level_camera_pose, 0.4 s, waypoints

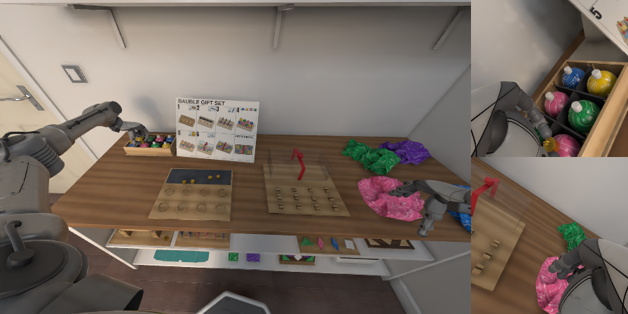R 491 416 230, 0 100 0, 24 0 97, 104, tips 9 -10 133, 25 112 135, 6 113 135, -11 113 131. L -504 514 687, 0 100 1, -51 1 -86, 9, tips 17 -33 122, 18 -68 123, 7 -48 68, -11 -47 60. Base. Head 14 42. Camera 1374, 0 67 74, 100 0 0
R623604308500600500524500597104t500500500i500500500m500500500r500500500 L374629422500600501449501414009t500500500i500500500m500500500r500500500 B500500500 E500500

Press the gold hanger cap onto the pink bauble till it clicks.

L374627422500600500449500414008t500499500i500501500m499501512r500503511
